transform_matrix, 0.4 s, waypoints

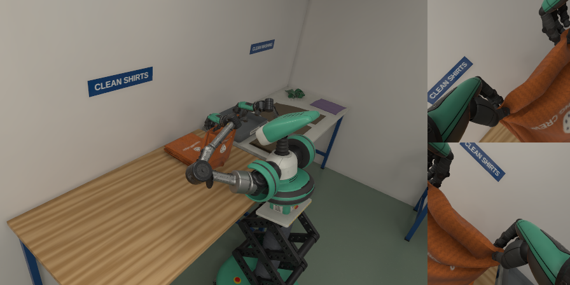R 460 -112 1178, 45 5 -89, 86 23 45, 4, tips 12 34 125, 20 52 126, 6 54 128, -13 49 123, -28 49 110. L 459 105 1175, 44 -5 -90, -86 27 -44, 2, tips 24 -33 125, 22 -52 126, 5 -48 125, -13 -48 122, -28 -49 110. Base. Camera -441 1274 1964, 51 -69 -51, -75 -65 11
right matrix: -0.230 0.863 0.449 0.460 0.971 0.234 0.048 -0.112 -0.064 0.447 -0.892 1.178; gripper: 0.004; thumb: 0.012 0.034 0.125; index: 0.020 0.052 0.126; middle: 0.006 0.054 0.128; ring: -0.013 0.049 0.123; little: -0.028 0.049 0.110
left matrix: -0.261 -0.859 0.441 0.459 -0.962 0.267 -0.049 0.105 -0.076 -0.437 -0.896 1.175; gripper: 0.002; thumb: 0.024 -0.033 0.125; index: 0.022 -0.052 0.126; middle: 0.005 -0.048 0.125; ring: -0.013 -0.048 0.122; little: -0.028 -0.049 0.110
base: 0.000 0.000 0.000

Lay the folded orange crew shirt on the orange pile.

right matrix: -0.267 0.853 0.449 0.461 0.962 0.266 0.066 -0.197 -0.063 0.450 -0.891 1.154; gripper: 0.000; thumb: 0.019 0.070 0.109; index: 0.019 0.032 0.117; middle: 0.005 0.040 0.121; ring: -0.013 0.047 0.122
left matrix: -0.224 -0.869 0.441 0.455 -0.972 0.234 -0.032 0.019 -0.076 -0.436 -0.897 1.151; gripper: 0.000; thumb: 0.019 -0.066 0.110; index: 0.018 -0.030 0.116; middle: 0.005 -0.039 0.120; ring: -0.013 -0.047 0.122
